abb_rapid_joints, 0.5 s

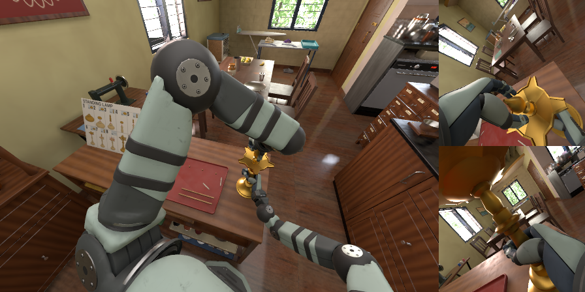R joints 62 5 54 71 -52 25 -19, 524 161 955, 17 99 -2, 99 -17 2, 0, tips 12 40 102, 17 43 106, 4 37 103, -10 38 102. L joints 143 -1 40 105 60 -14 39, 515 123 1117, 0 1 -100, -78 -63 -1, 43, tips 12 -12 105, 20 -67 105, 5 -67 105, -9 -34 55. Torso joints 814. Base. Head 33 46. Camera 122 43 1548, 58 37 -72, 54 -84 0
T_ROB_R: MoveAbsJ [62.3,4.9,53.7,71.3,-51.8,25.3,-18.5], vmax, fine, tool0;
T_ROB_R: g_MoveTo 0.0;
T_ROB_R: Set_thumb [12.5,40.0,101.5];
T_ROB_R: Set_index [17.3,43.3,105.7];
T_ROB_R: Set_middle [3.8,37.1,103.2];
T_ROB_R: Set_ring [-10.2,38.4,102.4];
T_ROB_L: MoveAbsJ [143.0,-1.1,40.5,105.1,60.2,-14.0,38.6], vmax, fine, tool0;
T_ROB_L: g_MoveTo 42.8;
T_ROB_L: Set_thumb [12.0,-11.6,104.9];
T_ROB_L: Set_index [19.6,-66.9,105.4];
T_ROB_L: Set_middle [5.2,-67.2,105.4];
T_ROB_L: Set_ring [-8.8,-33.8,55.2];
Set_torso [814.1];
Set_base [0.0,0.0,0.0];
Set_head [32.6,46.0];

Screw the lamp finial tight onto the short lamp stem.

T_ROB_R: MoveAbsJ [62.4,5.0,53.7,71.4,-51.8,25.3,-18.6], vmax, fine, tool0;
T_ROB_R: Set_thumb [14.8,53.4,94.8];
T_ROB_R: Set_index [16.0,28.5,98.8];
T_ROB_R: Set_middle [3.5,35.0,102.0];
T_ROB_R: Set_ring [-10.2,38.3,102.4];
T_ROB_L: MoveAbsJ [137.5,-11.2,38.6,88.9,72.5,-31.8,52.0], vmax, fine, tool0;
T_ROB_L: g_MoveTo 42.9;
T_ROB_L: Set_thumb [12.1,-11.7,105.0];
T_ROB_L: Set_index [19.6,-66.8,105.4];
T_ROB_L: Set_middle [5.2,-67.8,104.7];
T_ROB_L: Set_ring [-8.8,-33.8,54.5];
Set_base [-0.1,0.1,0.0];
